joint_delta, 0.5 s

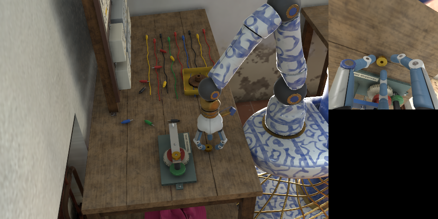R joints 8 6 18 134 -3 41 -64, 362 50 37, 0 0 -100, 25 97 0, 41, tips 0 -29 146, 25 14 147, -24 15 147. Torso joints 399. Base. Camera 605 931 1037, -8 -74 -67, -98 18 -8

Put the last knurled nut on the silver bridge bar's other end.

R496536495501480465515499t500501500i500500500m500500500 B500500500
